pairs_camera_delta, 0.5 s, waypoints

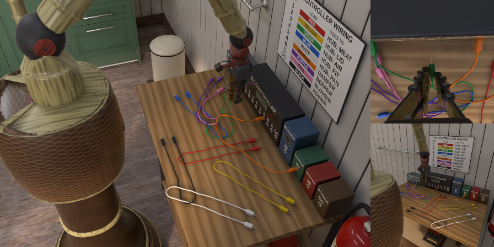R 200 -103 1512, 2 71 71, 31 67 -68, 12. Base. Camera 1088, -3 -70 -71

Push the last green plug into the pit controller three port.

position x=+24 y=+9 z=+19 rotation rx=+0.1 ry=+0.4 rz=+0.2 grip=-11 | base forward=+0 left=+0 turn_left=+0.0
